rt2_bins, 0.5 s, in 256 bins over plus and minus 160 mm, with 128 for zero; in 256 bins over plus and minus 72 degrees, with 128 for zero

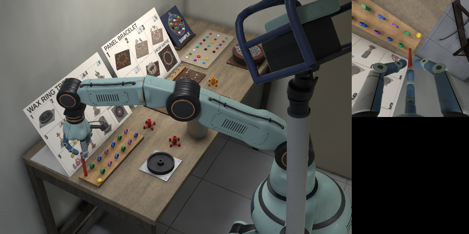R 632 198 141, 1 1 -100, 10 99 1, 18, tips 0 -18 146, 15 8 146, -15 8 146. Base. Camera -63 1022 1186, 29 -70 -65, -92 -39 1

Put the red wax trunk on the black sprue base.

0 128 128 79 128 128 128 221 128 127 129 130 129 129 127 129 129 128 128 128
